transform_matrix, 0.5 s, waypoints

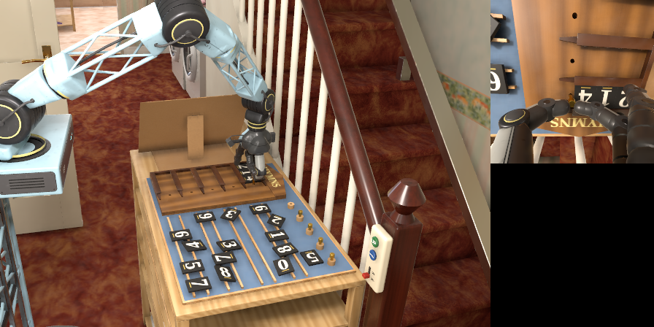R 744 196 59, 0 5 -100, -12 99 5, 6, tips 0 -16 158, 30 99 175, 0 13 160, -30 95 176. Camera 387 -1372 936, 18 87 -46, 98 -19 3
matrix: -0.993 -0.118 -0.004 0.744 -0.119 0.992 0.052 0.196 -0.002 0.052 -0.999 0.059; gripper: 0.006; thumb: 0.000 -0.016 0.158; index: 0.030 0.099 0.175; middle: 0.000 0.013 0.160; ring: -0.030 0.095 0.176

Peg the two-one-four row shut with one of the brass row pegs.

matrix: -0.993 -0.118 -0.003 0.744 -0.118 0.992 0.052 0.197 -0.003 0.052 -0.999 0.053; gripper: 0.000; thumb: 0.000 -0.012 0.156; middle: 0.000 0.007 0.157
